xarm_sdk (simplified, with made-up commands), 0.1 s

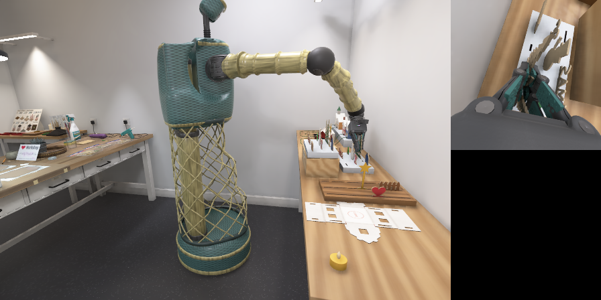R 690 -598 73, -31 -48 -82, -84 54 0, 2. Base. Camera -343 -1543 434, 28 92 -27, 95 -31 -5
arm.set_servo_cartesian([689.7, -598.0, 73.2, 179.9, -35.0, -122.4])
arm.set_gripper_position(19)
base.move(0.0, 0.0, 0.0)

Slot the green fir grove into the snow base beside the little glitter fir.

arm.set_servo_cartesian([689.5, -598.0, 73.6, 179.9, -34.9, -122.4])
arm.set_gripper_position(0)
